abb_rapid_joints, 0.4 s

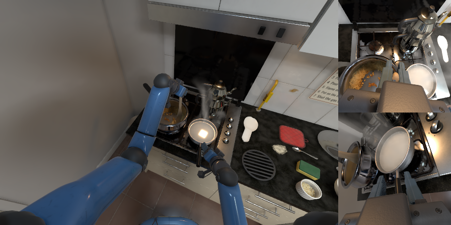R joints -1 -25 125 6 -45 37, 463 -197 201, 82 8 -57, -32 -76 -56, 42. L joints -20 38 83 14 -79 -17, 710 -76 365, 54 -45 -71, -64 -77 0, 14. Torso joints 839. Base. Head 0 50. Camera 107 0 911, 64 0 -77, 0 -100 0
T_ROB_R: MoveAbsJ [-0.6,-24.8,125.0,5.5,-45.4,36.8], vmax, fine, tool0;
T_ROB_R: g_MoveTo 42.3;
T_ROB_L: MoveAbsJ [-20.5,38.3,82.9,13.8,-78.5,-16.8], vmax, fine, tool0;
T_ROB_L: g_MoveTo 13.6;
Set_torso [839.2];
Set_base [0.0,0.0,0.0];
Set_head [0.1,50.0];

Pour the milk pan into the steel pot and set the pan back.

T_ROB_L: MoveAbsJ [-15.7,45.9,68.5,17.5,-72.9,-22.9], vmax, fine, tool0;
T_ROB_L: g_MoveTo 0.2;
Set_head [0.2,49.9];
